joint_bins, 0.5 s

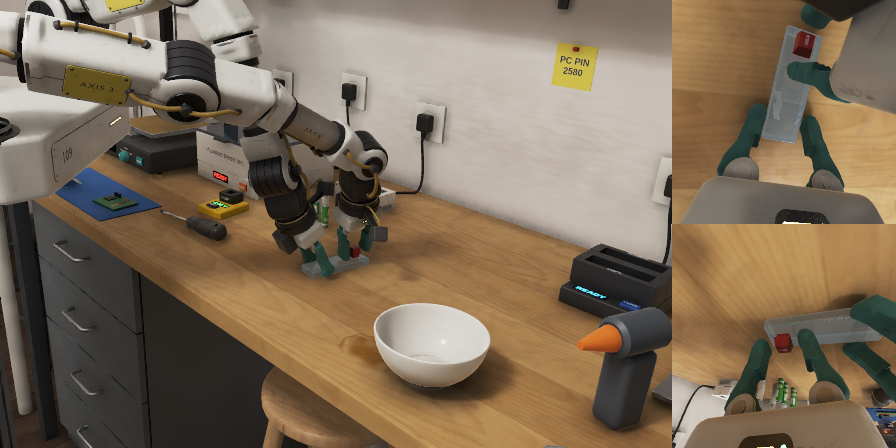R joints -17 94 33 31 -21 52 -102, 557 124 34, -1 30 -96, -79 -59 -17, 31. L joints -26 65 -3 97 -80 22 138, 493 82 22, 37 28 -88, 60 -80 0, 39. Torso joints 807. Camera 517 -959 510, 0 93 -37, 100 1 5

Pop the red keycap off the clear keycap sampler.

127 129 128 126 128 129 128 10 128 128 128 128 128 128 128 103 128
